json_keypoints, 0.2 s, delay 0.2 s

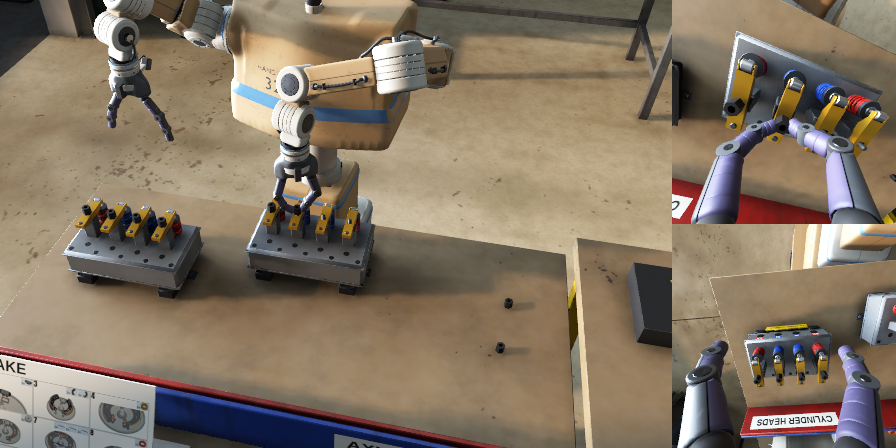R 324 -307 298, 0 0 -100, 0 100 0, 126, tips 0 -74 146, 0 74 147. L 330 73 184, -1 0 -100, -49 87 0, 8, tips 0 11 145, 0 -14 146. Base. Camera 1322 510 1142, -69 -24 -68, -34 94 1
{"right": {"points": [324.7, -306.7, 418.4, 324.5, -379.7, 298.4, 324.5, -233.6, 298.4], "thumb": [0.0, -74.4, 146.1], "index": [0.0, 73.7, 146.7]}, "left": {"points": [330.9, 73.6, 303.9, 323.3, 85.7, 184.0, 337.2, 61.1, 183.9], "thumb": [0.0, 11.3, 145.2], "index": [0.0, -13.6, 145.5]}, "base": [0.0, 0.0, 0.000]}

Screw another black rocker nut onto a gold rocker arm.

{"right": {"points": [324.6, -306.9, 418.4, 324.4, -379.8, 298.4, 324.3, -233.7, 298.5], "index": [0.0, 73.6, 146.8]}, "left": {"points": [332.1, 72.6, 304.6, 335.9, 81.5, 184.6, 328.1, 63.1, 184.6], "thumb": [0.0, -28.9, 113.8], "index": [0.0, 39.9, 94.0]}, "base": [0.0, 0.1, 0.000]}
